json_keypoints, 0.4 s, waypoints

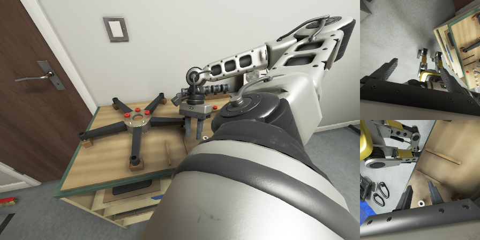R 192 -366 98, -19 39 -90, 96 -13 -26, 39. L 295 235 485, 0 0 -100, 0 -100 0, 110. Base. Head -60 42. Camera 82 -72 451, 37 -64 -67, -87 -50 0
{"right": {"points": [215.1, -413.1, 206.0, 163.7, -361.9, 105.9, 220.6, -369.5, 90.4]}, "left": {"points": [295.0, 234.7, 605.1, 295.0, 169.7, 485.2, 294.8, 299.7, 485.1]}, "base": [0.0, 0.0, 0.000], "head": [-1.048, 0.732]}

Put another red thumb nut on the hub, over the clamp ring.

{"right": {"points": [143.1, -429.4, 159.9, 87.9, -385.5, 58.4, 142.2, -361.4, 56.6]}, "left": {"points": [295.2, 234.6, 605.2, 295.2, 169.6, 485.2, 295.0, 299.6, 485.2]}, "head": [-1.046, 0.732]}
